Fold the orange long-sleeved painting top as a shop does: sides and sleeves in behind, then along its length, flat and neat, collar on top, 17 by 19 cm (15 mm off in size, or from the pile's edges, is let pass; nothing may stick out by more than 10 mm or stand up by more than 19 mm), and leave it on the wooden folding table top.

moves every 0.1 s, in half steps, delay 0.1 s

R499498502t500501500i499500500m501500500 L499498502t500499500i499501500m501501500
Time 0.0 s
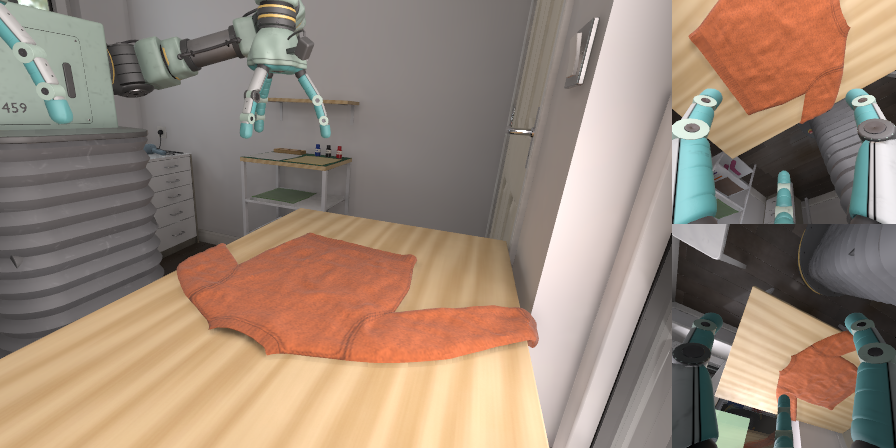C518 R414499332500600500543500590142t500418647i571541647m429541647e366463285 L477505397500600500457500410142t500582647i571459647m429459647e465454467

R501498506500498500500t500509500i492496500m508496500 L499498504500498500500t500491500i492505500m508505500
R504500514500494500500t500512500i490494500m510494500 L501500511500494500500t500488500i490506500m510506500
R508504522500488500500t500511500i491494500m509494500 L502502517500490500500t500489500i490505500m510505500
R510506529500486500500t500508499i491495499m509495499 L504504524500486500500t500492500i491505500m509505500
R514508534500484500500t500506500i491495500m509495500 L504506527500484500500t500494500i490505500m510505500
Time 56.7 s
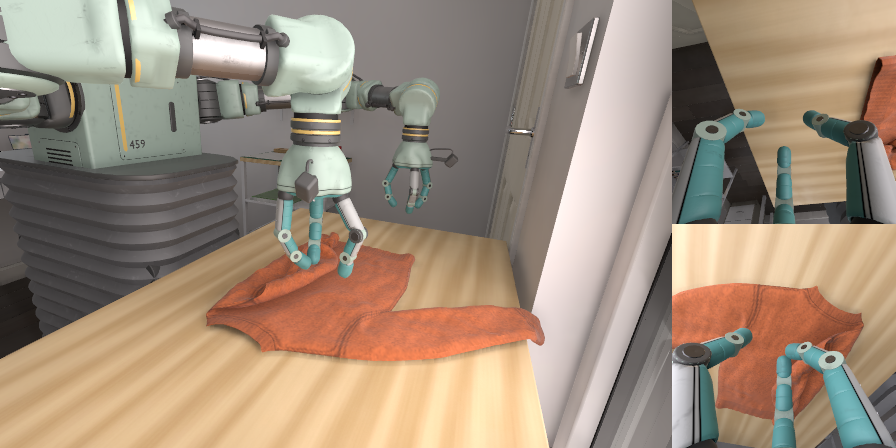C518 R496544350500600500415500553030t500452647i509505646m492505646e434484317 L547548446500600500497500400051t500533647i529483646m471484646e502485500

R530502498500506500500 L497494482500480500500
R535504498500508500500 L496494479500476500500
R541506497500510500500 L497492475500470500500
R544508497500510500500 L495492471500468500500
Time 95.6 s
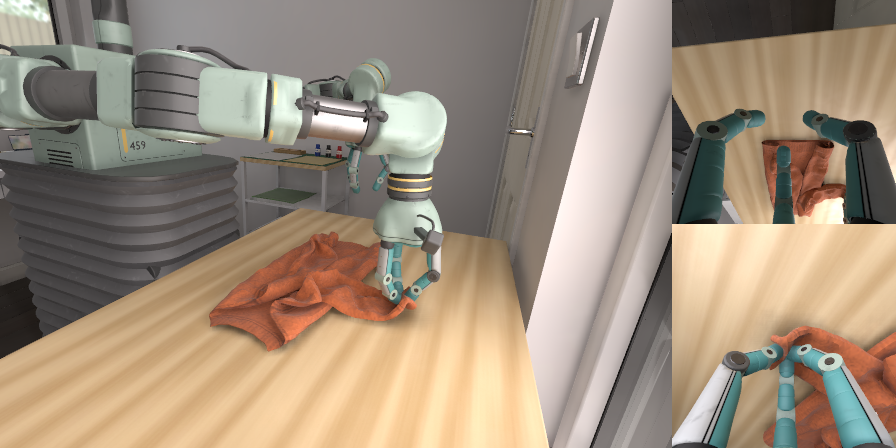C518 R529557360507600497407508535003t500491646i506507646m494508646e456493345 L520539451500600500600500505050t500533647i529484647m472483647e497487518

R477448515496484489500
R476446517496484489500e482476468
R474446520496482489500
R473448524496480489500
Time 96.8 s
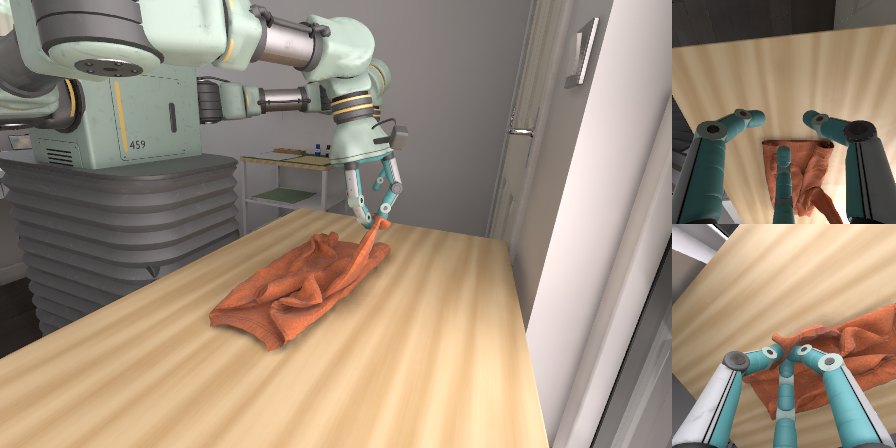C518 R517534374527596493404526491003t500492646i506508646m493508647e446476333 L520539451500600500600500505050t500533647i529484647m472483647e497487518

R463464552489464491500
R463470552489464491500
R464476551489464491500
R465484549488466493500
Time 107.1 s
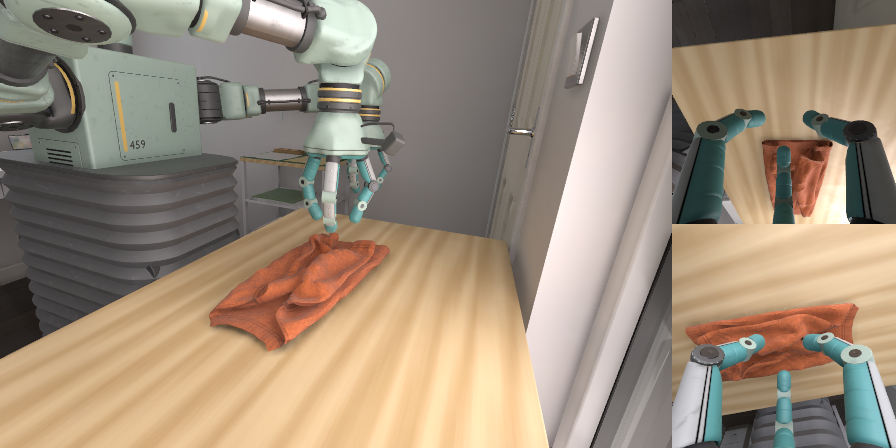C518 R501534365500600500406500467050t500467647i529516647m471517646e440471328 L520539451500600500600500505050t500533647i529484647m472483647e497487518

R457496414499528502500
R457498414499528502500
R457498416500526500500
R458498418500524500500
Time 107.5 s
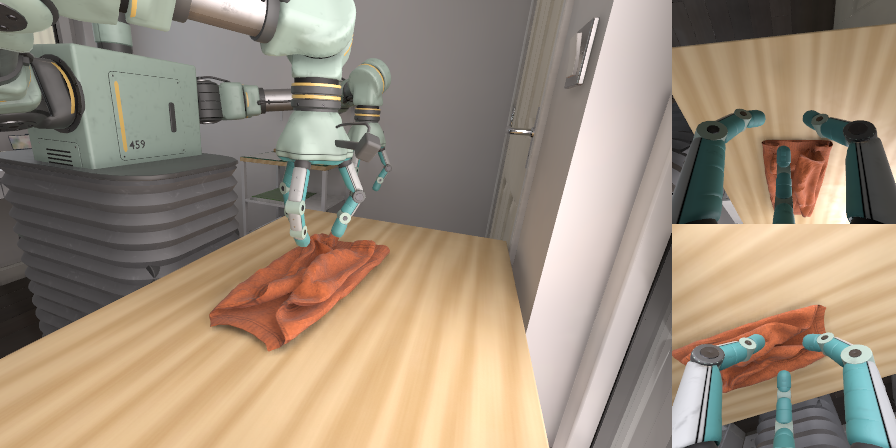C518 R494534350500600500401500483050t500467647i529516647m471517646e431471318 L520539451500600500600500505050t500533647i529484647m472483647e497487518

R460498419500522500500
R462498423500522500500
R464498427500522500500
R464496433500520500500
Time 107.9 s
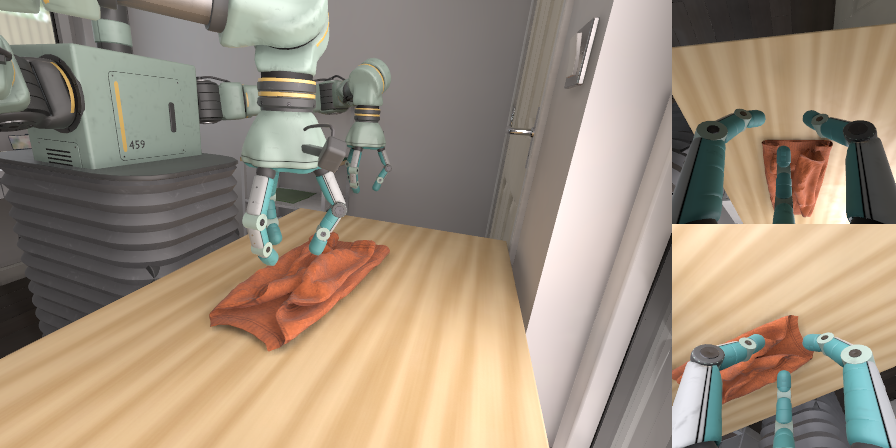C518 R488534336500600500400500496050t500467647i529516647m471517646e421472310 L520539451500600500600500505050t500533647i529484647m472483647e498487518

R468496438500518500500
R471498443499516502500
R475498451499514502500
R480498461500510500500
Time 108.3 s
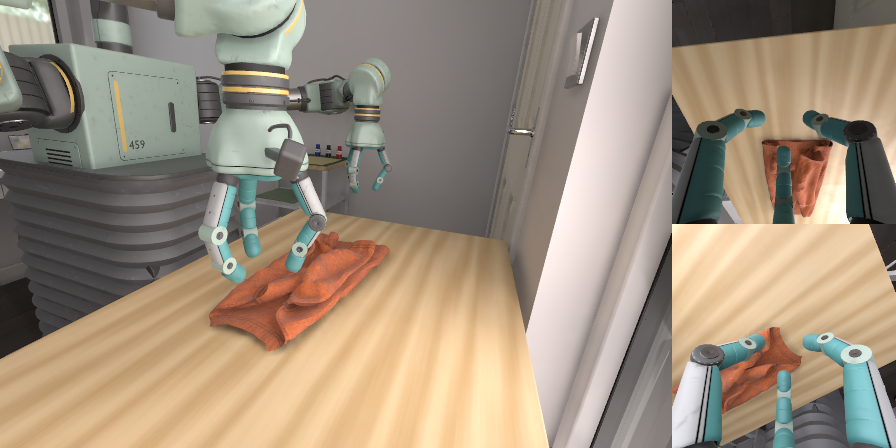C518 R483534326500600500400500506050t500467647i529516647m471517646e415473306 L520539451500600500600500505050t500533647i529484647m472483647e497487518

R486498476500506500500
hold
hold
hold
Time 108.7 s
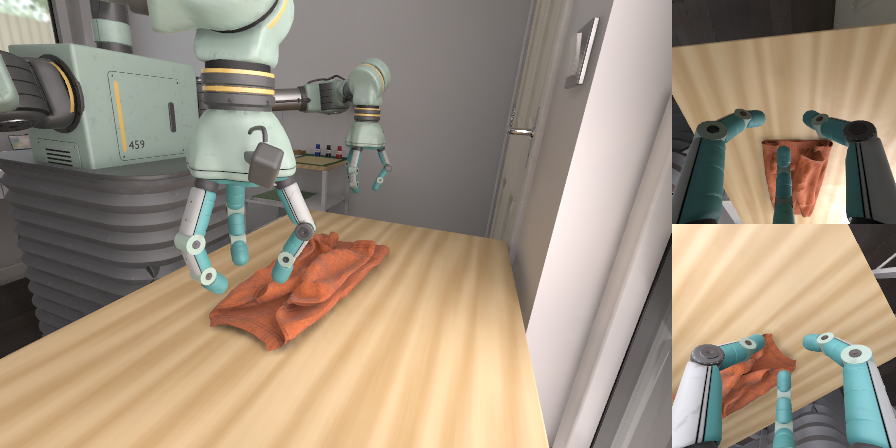C518 R481534323500600500400500509050t500467647i529516647m471517646e413473305 L520539451500600500600500505050t500533647i529484647m472483647e498487518

R499496502
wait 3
R499496502
hold
hold
L498496490t500495500i495502500m505503500
L497496482499500502500
L495498471496500502500t500494500i495503500m505503500
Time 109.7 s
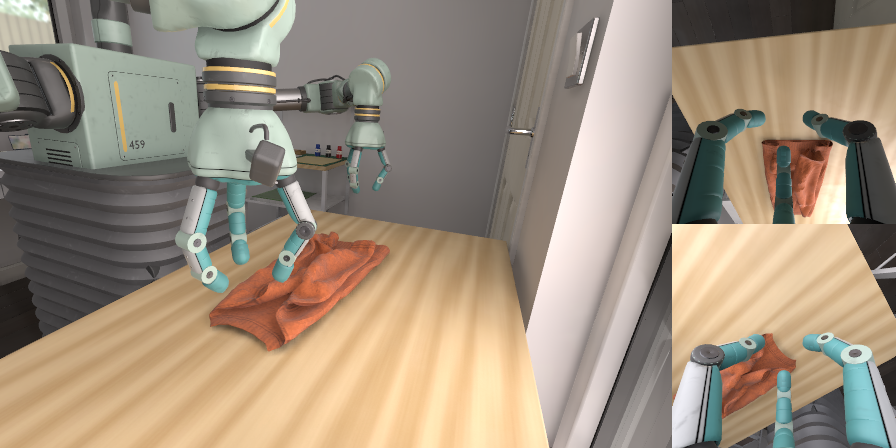C518 R481534323500600500400500509050t500467647i529516647m471517646e413473305 L520539450500600500600500505045t500531647i527484647m474484647e498487517

L496500463495500503500t500497499i497502499m504503499
L495502458492500504500t500490497i489507496m512507495
L496502453492500504500t500497499i496502499m504503498
L495506449489500504500t500493498i492505497m508505497
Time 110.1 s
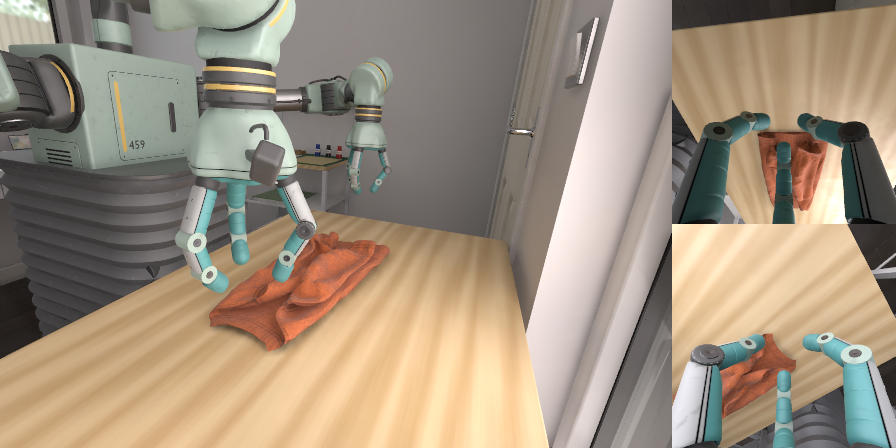C518 R481534323500600500400500509050t500467647i529516647m471517646e413473305 L519539444498600496600502505027t500522645i519489645m483490645e500489512

L496506448489500504500t500504502i504498502m494497503
L496510445489500504500
L497512443489500504500
L497514441489500504500
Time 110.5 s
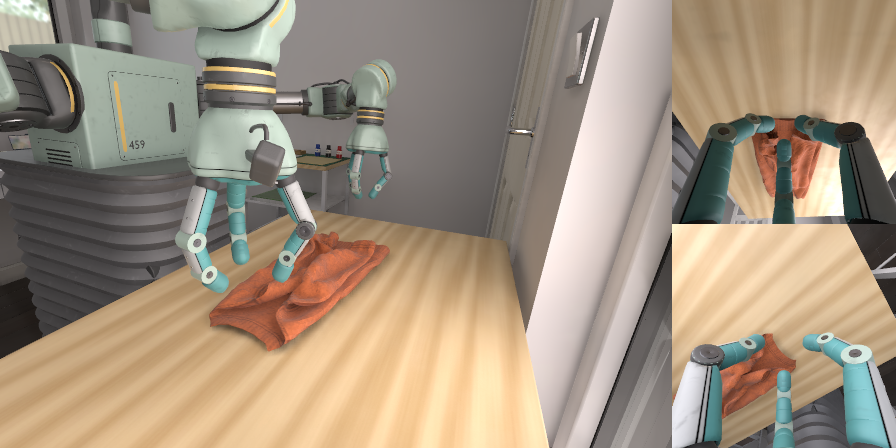C518 R481534323500600500400500509050t500467647i529516647m471517646e413473305 L519541435495599490600505504032t500525647i520488646m480488646e502492506

L497516441488500506500
L497518443488500506500
Re506504502 L497520443488500506500e507538459
L497522446489500504500
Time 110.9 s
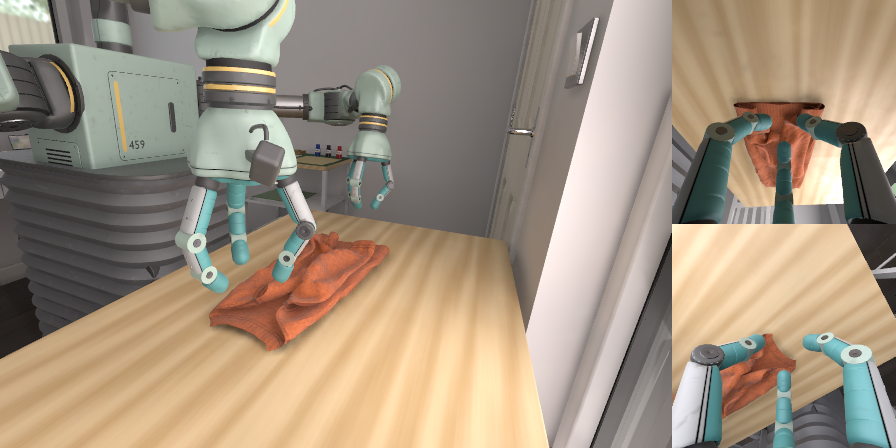C518 R481534323500600500400500509050t500467647i529516647m471517646e413473305 L519545423492598483600509504034t500525647i521488646m478487647e503497500

L497524446489500504500
L499528448
L499534448
L498542455
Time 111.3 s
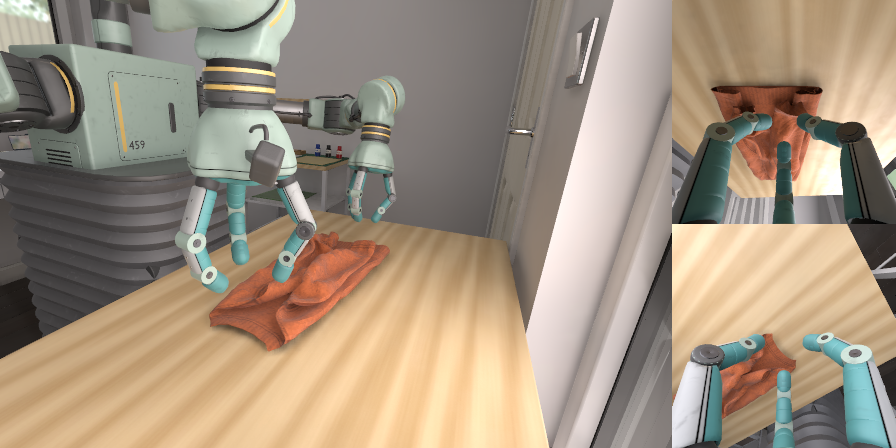C518 R481534323500600500400500509050t500467647i529516647m471517646e413473305 L518549414490597479599511503034t500525647i521488646m478487647e504502493

L498546468
L500544484
L501540498
L504534508
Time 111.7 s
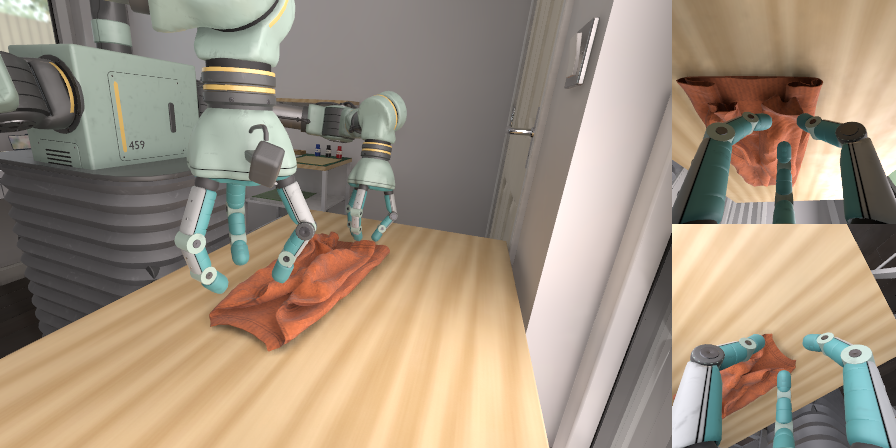C518 R481534323500600500400500509050t500467647i529516647m471517646e413473305 L518557409490597479599511503034t500525647i521488646m478487647e503507489

L503530513
L501518511
hold
hold
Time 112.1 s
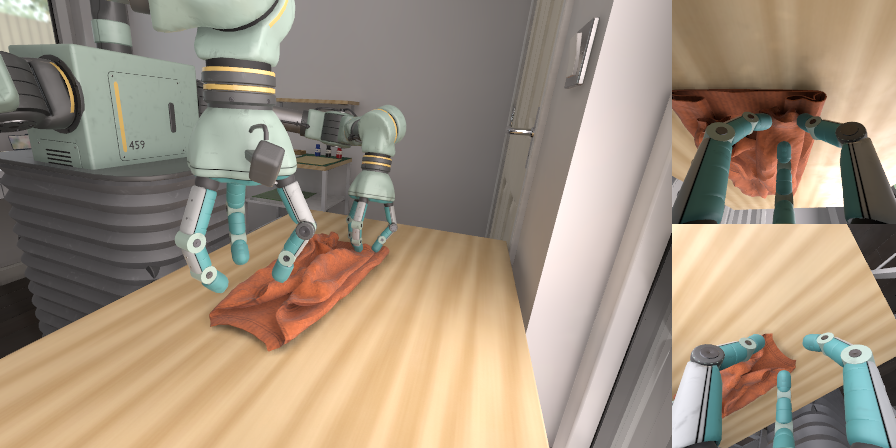C518 R481534323500600500400500509050t500467647i529516647m471517646e413473305 L519562410490597478599511503034t500525647i521488646m478487647e503509490

L499498502
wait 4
L499498504
hold
hold
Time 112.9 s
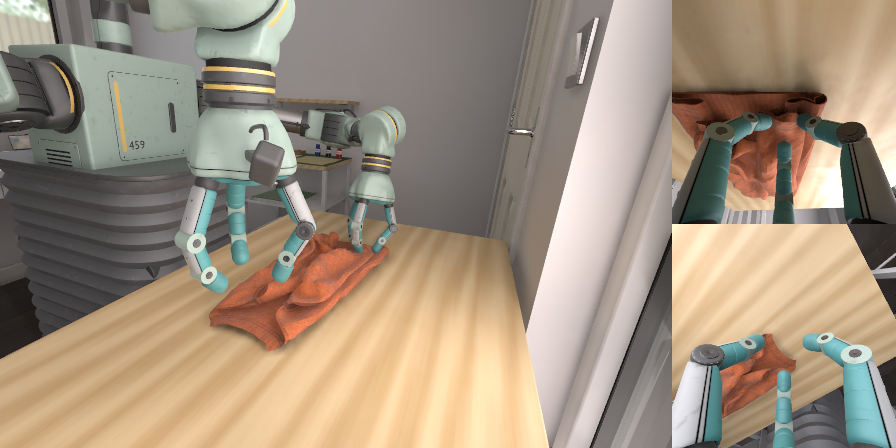C518 R481534323500600500400500509050t500467647i529516647m471517646e413473305 L519562410490597478599511503034t500525647i521488646m478487647e503509490

L499498502
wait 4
L499490502
L497480503
L496468505
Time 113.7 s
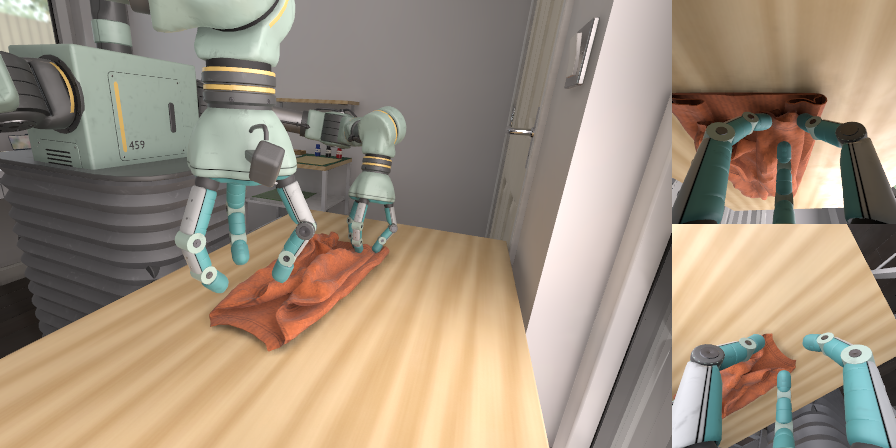C518 R481534323500600500400500509050t500467647i529516647m471517646e413473305 L519561410490597478599511503034t500525647i521488646m478487647e503509490

L495462506
L494460508
L490460510
L484462513
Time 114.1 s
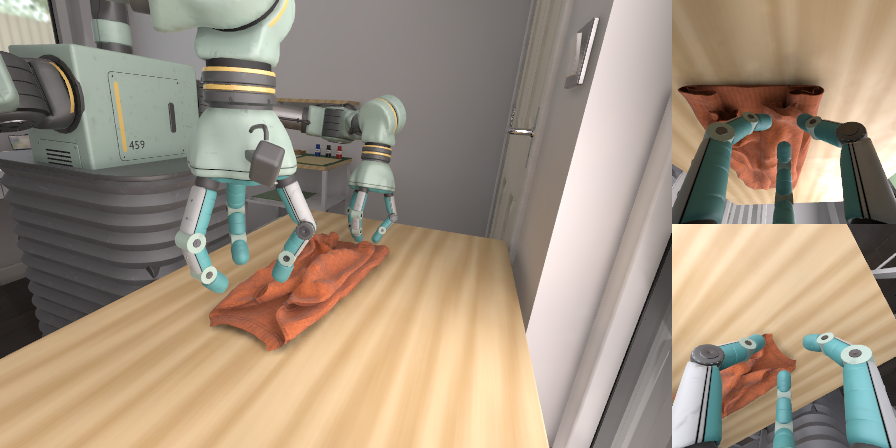C518 R481534323500600500400500509050t500467647i529516647m471517646e413473305 L518554412490597478599511503034t500525647i521488646m478487647e503505491

L479462516
L475466521
L471472523
L472478521
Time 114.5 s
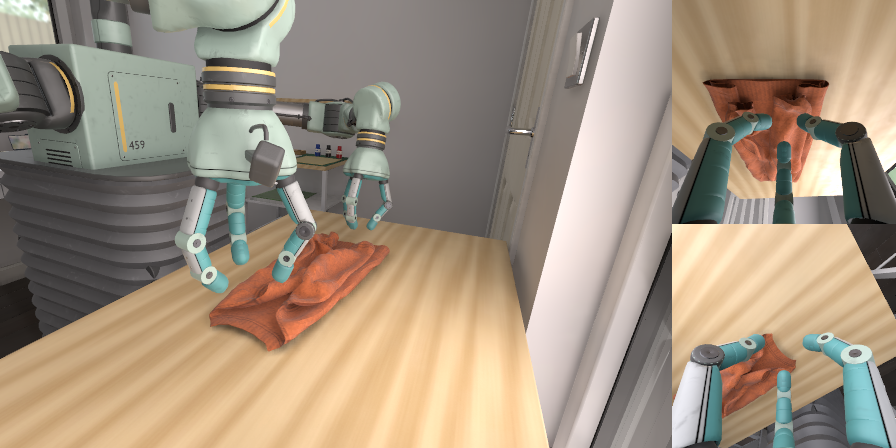C518 R481534323500600500400500509050t500467647i529516647m471517646e413473305 L515550414490597478599511503034t500525647i521488646m478487647e503502495

L475484518
L484490513
L491494508
hold
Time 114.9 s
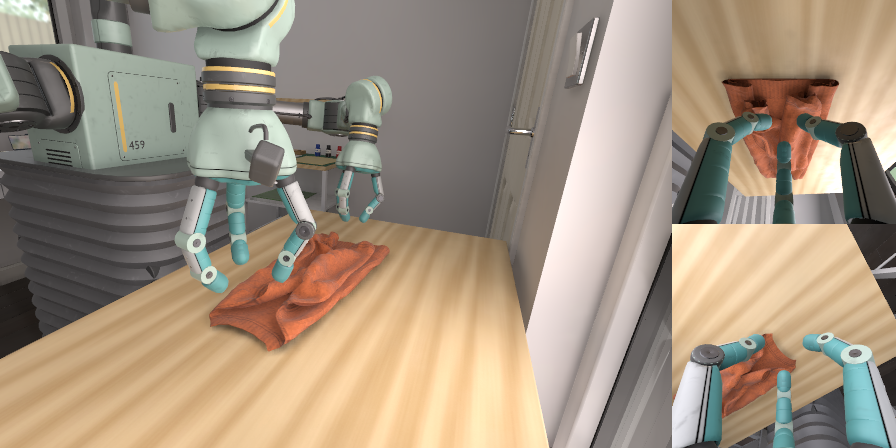C518 R481534323500600500400500509050t500467647i529516647m471517646e413473305 L512548417490597478599511503034t500525647i521488646m478487647e503502498

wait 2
R498500506500496497500t500495500i505503500m496503500 L494496498
R498502512501490496500 L488496496501500498500
R496504517503484493500m496502500 L481494492
R496506520505480491500 L478494490501500496500
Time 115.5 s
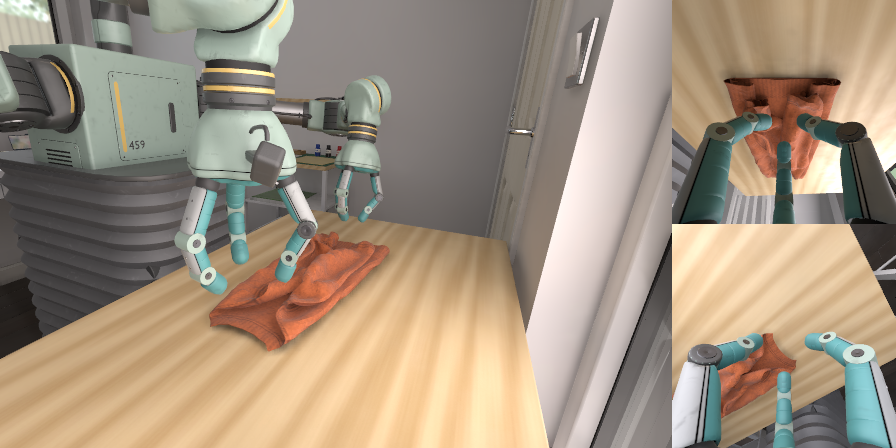C518 R481535324501600500400501506059t500463647i533519647m468519646e412474304 L511547416490597479599511504034t500525647i521488646m478487647e503501497

R496508525506476489500 L473494489501500496500
R497510526506474489500 L472492487502500494500
R497510529506470489500 L469492485502500494500
R496512530507468488500 L467492484
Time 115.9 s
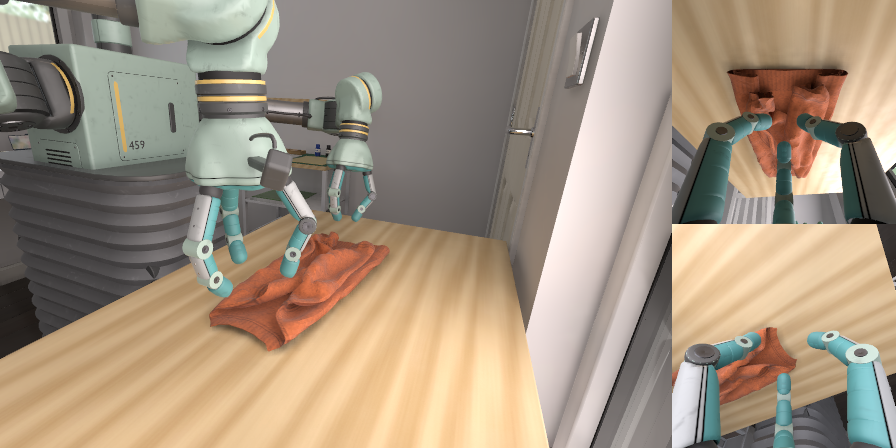C518 R481537328507600505401508490061t500462647i534519647m467519646e410476303 L506547414493598480600508504034t500525647i521488646m478487647e503501495

R496514533507466488500 L463492483502500494500
R495514535508466486500 L463492483502498494500
R497512536508464486500 L460490483502498494500
R495514537510462485500 L461490481502498494500
